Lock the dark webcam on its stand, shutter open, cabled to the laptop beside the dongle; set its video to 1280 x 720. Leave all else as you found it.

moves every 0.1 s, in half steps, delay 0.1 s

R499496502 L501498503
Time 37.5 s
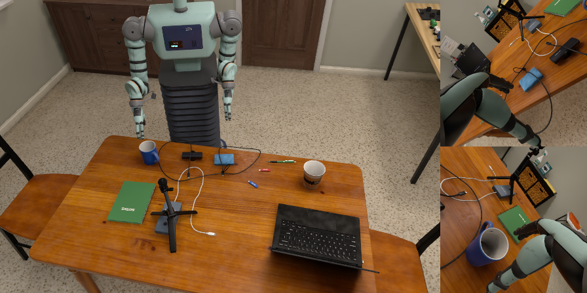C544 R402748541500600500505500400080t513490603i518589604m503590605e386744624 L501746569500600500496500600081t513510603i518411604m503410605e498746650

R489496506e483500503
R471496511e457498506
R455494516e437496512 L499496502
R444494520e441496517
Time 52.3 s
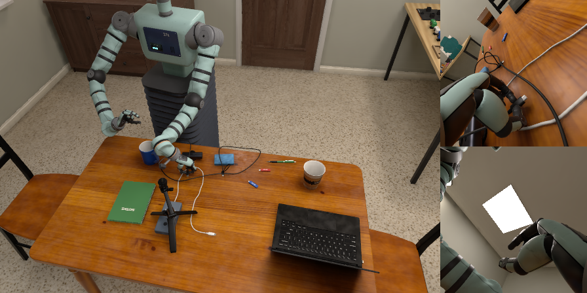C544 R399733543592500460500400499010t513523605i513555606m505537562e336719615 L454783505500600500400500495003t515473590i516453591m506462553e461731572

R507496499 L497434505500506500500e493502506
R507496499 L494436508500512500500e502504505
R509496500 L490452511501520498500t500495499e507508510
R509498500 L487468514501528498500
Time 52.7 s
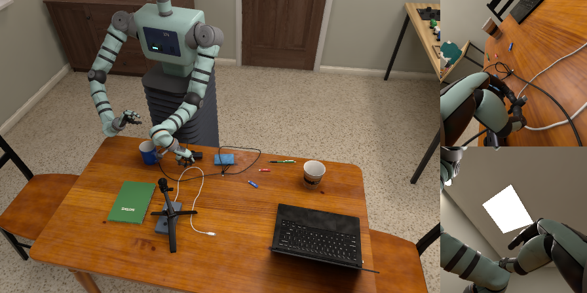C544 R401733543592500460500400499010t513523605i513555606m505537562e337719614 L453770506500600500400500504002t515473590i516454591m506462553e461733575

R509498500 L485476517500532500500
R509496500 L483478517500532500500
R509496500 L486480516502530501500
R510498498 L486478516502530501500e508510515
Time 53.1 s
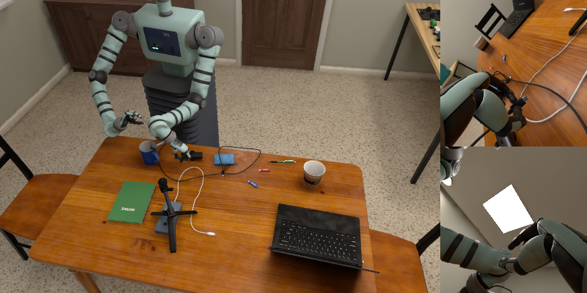C544 R403733542592500460500400499010t513523605i513555606m505537562e338719614 L449765510500600500405500531002t515472591i516454591m506462553e465736579

R508498497 L486478516500530500500
R508496497 L486478516500530500500
R510496498 L486478516500530500500
R509498500 L486478516500530500500
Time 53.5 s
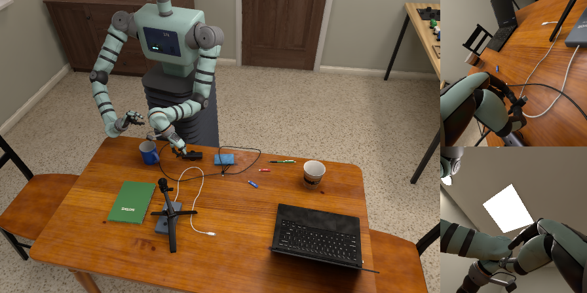C544 R404733541592500460500400499010t513523605i513555606m505537562e339720613 L446761513500600500413500550002t515472591i516454591m506462553e468739583

R509498500 L486478516500530500500
R509496500 L486478516500532500500
R507496499 L486478516500532500500
R507496499 L486480516500530500500e525502494
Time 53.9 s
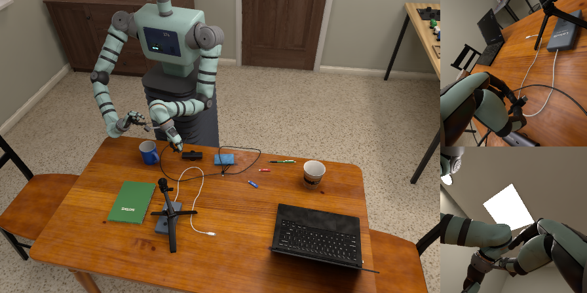C544 R406733540592500460500400499010t513523605i513555606m505537562e341720612 L443757516500600500428500569002t515472591i516454591m506462553e473740584

R507496499 L486478516502530501500e526500492
R507498499 L486478516502530501500
R507498499 L486478516500530500500
R507496499 L486478516500530500500
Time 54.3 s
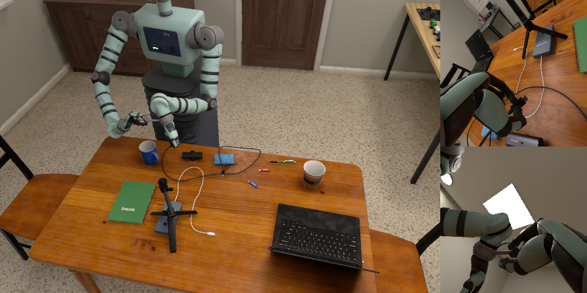C544 R407734540592500460500400499010t513523605i513555606m505537562e342720611 L439753519500600500446500584002t515472591i516454591m506462553e478740583

R506496501 L486478516500530500500
R506496501 L486478516500530500500
R506498501 L483478517502532501500e523494484
R504498500 L484478515502532501500t500495497i500503499
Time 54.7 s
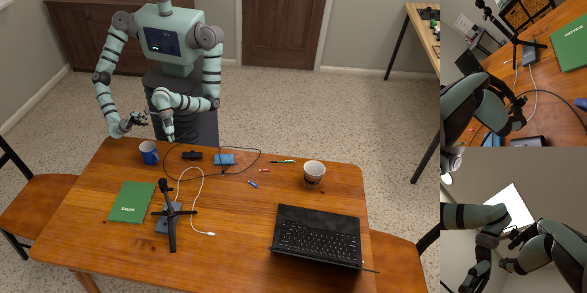C544 R409734539592500460500400499010t513523605i513555606m505537562e343720611 L435748523500600500470500595002t515472591i516454591m506462553e483740581

R504496500 L486478516499530502500
R504496500 L486476516499530502500
R504496500 L486476516502530501500
R504498500 L485478517502530501500
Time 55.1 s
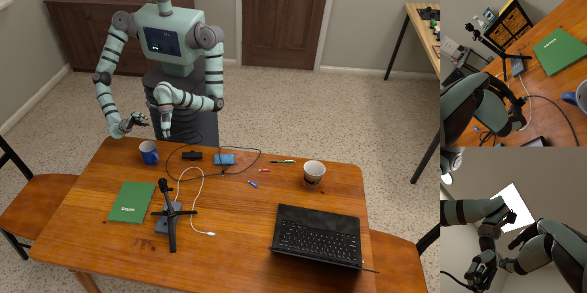C544 R410733539592500460500400499010t513523605i513555606m505537562e344720610 L432744526500600500493500600002t515472591i516454591m506462553e487738579

R504498500 L486478516500532500500e521488479
L484478515500532500500e520486476
R504496502 L486476516500530500500e515488478
R504496502 L486476516500530500500e515488478
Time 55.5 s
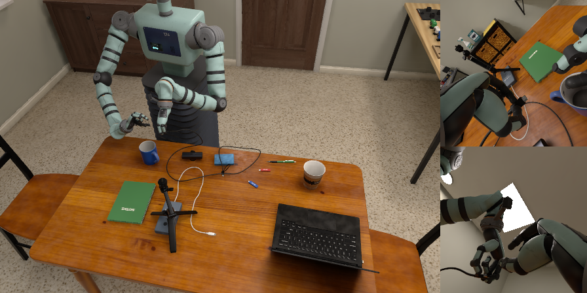C544 R410734538592500460500400499010t513523605i513555606m505537562e344720610 L429739529500600500517500599002t515472591i516454591m506462553e490736574

L483478517500530500500e520482472
L484478515502530501500e520480472
L490480513502526501500
L492484512500520500500
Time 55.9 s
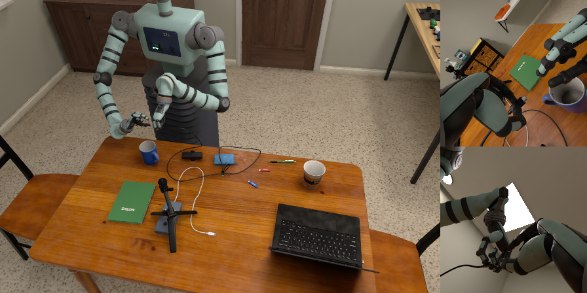C544 R411733538592500460500400499010t513523605i513555606m505537562e344720610 L426736531500600500535500594002t515472591i516454591m506462553e494733570

L495490506
L498494504500504500500
hold
hold
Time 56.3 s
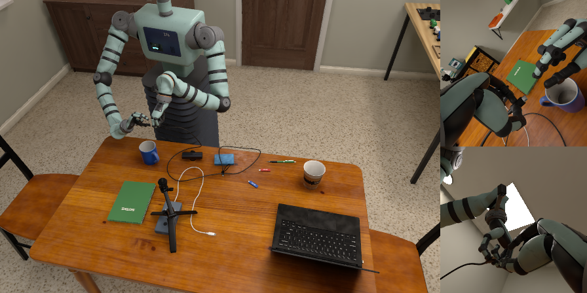C544 R411733538592500460500400499010t513523605i513555606m505537562e344720610 L425735532500600500540500592002t515472591i516454591m506462553e494732569

hold
R508496502489502506500
R513498500474504512500
R516498499469504514500
